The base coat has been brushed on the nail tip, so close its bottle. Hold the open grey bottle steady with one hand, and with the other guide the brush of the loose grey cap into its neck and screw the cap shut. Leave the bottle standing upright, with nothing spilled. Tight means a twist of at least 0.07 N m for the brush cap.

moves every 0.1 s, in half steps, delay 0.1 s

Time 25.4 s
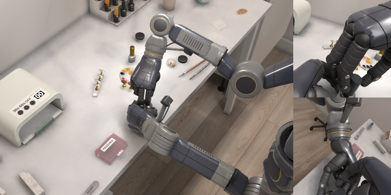C549 R513745463500600499459500409021t515528624i524564626m507564626r490541566l478539559e585714456 L512758462529559575593500464024t516474624i524435625m507434625r490457556l478458551e588748378

R501500498500502500500t500504500i500494500m500494500
R501500498500504500500t500501500i500494499m500499499
R503502499502506501500t500509497i499496498m499495497r500500499
R502502501500516500500t502519494i498493497m499492496r500500497l501500497
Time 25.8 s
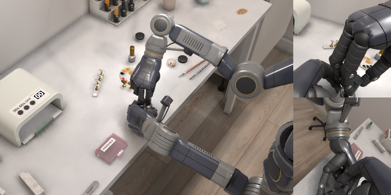C549 R513745462500600499458499409014t515530625i524559626m507559626r490541566l478539559e585714456 L512758462529559575593500464024t516474624i524435625m507434625r490457556l478458551e588748378

R502500501500530500500t502522492i498491496m499490495
R503500499500546500500t502517494i499492497m500491496r500500497e517534466
R501500498500560500500i499491497r500500497l501501498
R501500498501570498500t502516495l501501498
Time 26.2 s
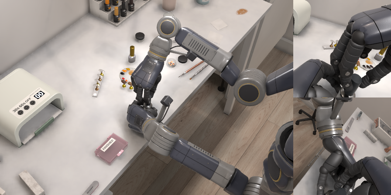C549 R513746463500600500438500421011t515533624i524558625m506559625r490541563l479539557e588720451 L512758462529559575593500464024t516474624i524435625m507434625r490457556l478458551e588748378

R503500499501576498500t502518494i498491497m499490496r500500497l500500498
R503500499500580500500t502521493i497490497m499489496r500500497l500500498
R503500499500580500500t503523491i497489496m499488495l500500498
R503500499500580500500t503524491r500501497l500501498
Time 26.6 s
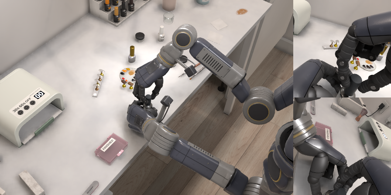C549 R513746463500600500405500467011t515532624i524558625m507559625r490540560l479540554e596729442 L512758462529559575593500464024t516474624i524435625m507434625r490457556l478458551e588748378

R503500499501580498500i498488495m499487494l500501498e520512458
R501500498501580498500
R501500498500582500500r499501499l500501499
R501500498500582500500
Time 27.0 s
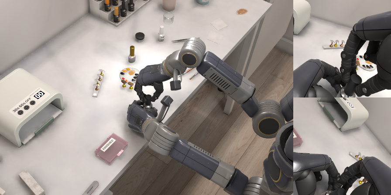C549 R513746463500600500404500528011t515533624i525557625m507559625r490541557l478541552e601732433 L512758462529559575593500464024t516474624i524435625m507434625r490457556l478458551e588748378

R501500498501580498500
R501500498501580498500t504524491r500501499
R501500498500582500500
R501500498500582500500
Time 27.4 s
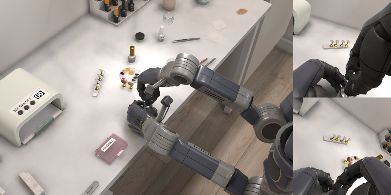C549 R513746463500600500438500579011t515533624i525557625m507559625r490542556l478542551e598729427 L512758462529559575593500464024t516474624i524435625m507434625r490457556l478458551e588748378

R503500499498578499500
R503500499498564499500
R502500501500546500500
R503498499500524500500
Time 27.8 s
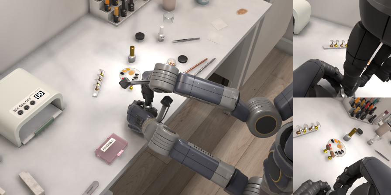C549 R513746463500600500490500600011t515533624i525557625m507559625r490543556l478542551e590719425 L512758462529559575593500464024t516474624i524435625m507434625r490457556l478458551e588748378

hold
hold
R502498501500498500500t503518494i497491497m499491496
R500498500500496500500t501506498i499497499m499497499
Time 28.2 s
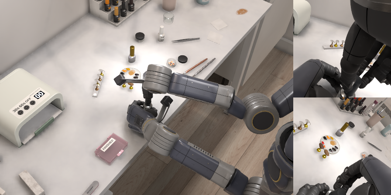C549 R513746463500600500501500600011t516533624i525558625m507559625r490543556l478542551e588716426 L512758462529559575593500464024t516474624i524435625m507434625r490457556l478458551e588748378

R503498499500492500500t500499500i500501500m500501500
R503498499500488500500t500498500i501502500m500502500
R503498499500476500500t500497500i500503500m501503500
R502500501500462500500t500496500i500504500m500504500e522526494
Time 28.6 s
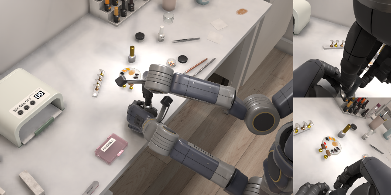C549 R513746463500600500495500600015t516531624i525560626m507561626r490543556l478542551e589717425 L512758462529559575593500464024t516474624i524435625m507434625r490457556l478458551e588748378

R502500501499444502500t499493500i499509500m500509500r500500503l501498502
R503498499499426502500t499496500i499507500m499507500r500499504l501497503
R502498501500416500500r500498507l501498504
R502500501500412500500r500499504l500499503
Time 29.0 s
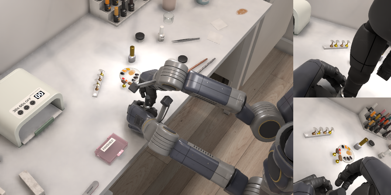C549 R513746462500600500455500589028t515525624i524568626m507568626r490542558l479540553e596726425 L512758462529559575593500464024t516474624i524435625m507434625r490457556l478458551e588748378

R503500502500410500500r500501503l500501504
R502498501500410500500r500500502
R502498501500410500500r500500502l500500503
R503500499500410500500
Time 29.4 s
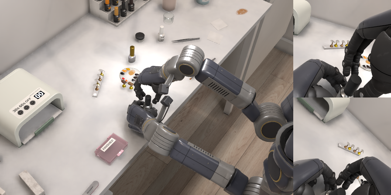C549 R513746463501600500409501541030t515525624i524569626m506569626r490542563l478540557e601732431 L512758462529559575593500464024t516474624i524435625m507434625r490457556l478458551e588748378

R503500499499408502500r500499501e476486537
R500498500497408501500r500499501
R501498498498410499500
R503500499500410500500r500500501
